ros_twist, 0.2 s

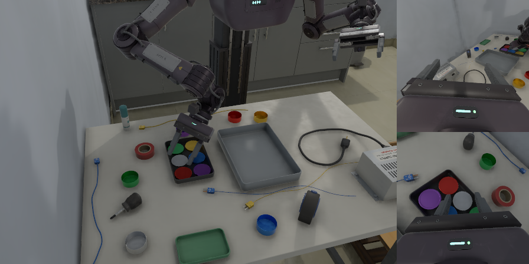R 424 -431 29, 34 -62 -71, -72 -65 23, 57. L 443 140 266, 69 -69 -22, -72 -62 -29, 110. Base. Camera 1104 -640 686, -73 29 -62, 37 93 -1

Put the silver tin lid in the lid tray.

right_twist: {linear: {x: 0.002, y: 0.003, z: 0.034}, angular: {x: 0.00, y: 0.00, z: 0.00}}
right_gripper: {position: 0.066}
left_twist: {linear: {x: 0.000, y: 0.000, z: 0.000}, angular: {x: 0.00, y: 0.00, z: 0.00}}
left_gripper: {position: 0.110}
cmd_vel: {linear: {x: 0.000, y: 0.000}, angular: {z: 0.00}}
